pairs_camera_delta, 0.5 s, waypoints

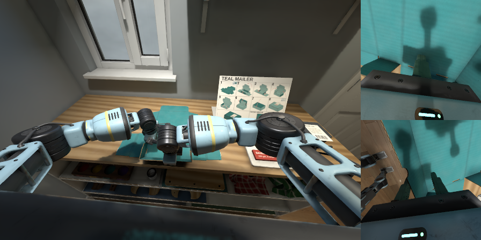R -34 174 567, 3 55 84, 7 -84 55, 51. L -141 114 683, 1 57 82, -8 82 -56, 0. Base. Head 5 43. Camera 564, 0 -73 -68

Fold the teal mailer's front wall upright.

R: position x=+1 y=-7 z=+16 rotation rx=-13.2 ry=-0.5 rz=+1.3 grip=-1 | L: position x=-1 y=+9 z=+6 rotation rx=-0.7 ry=+0.0 rz=+0.2 grip=+1 | base forward=+0 left=+0 turn_left=+0.0
